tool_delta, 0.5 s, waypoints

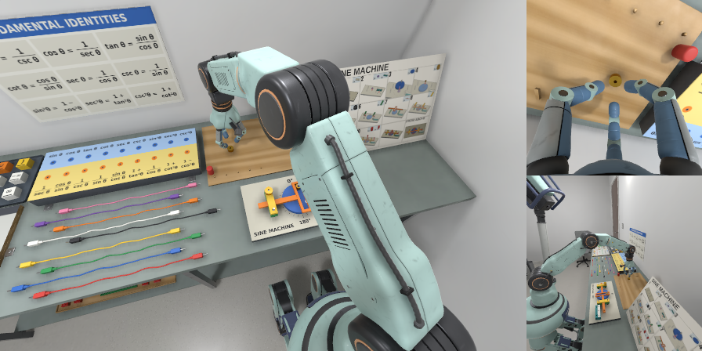R -122 569 526, 0 100 1, -100 0 -5, 34, tips 0 -25 146, 22 13 147, -22 12 146. Base. Camera 635, 0 84 55, 100 0 0

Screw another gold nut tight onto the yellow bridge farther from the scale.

R501501533500501500501t500500500i500500500m499500500 B500500500
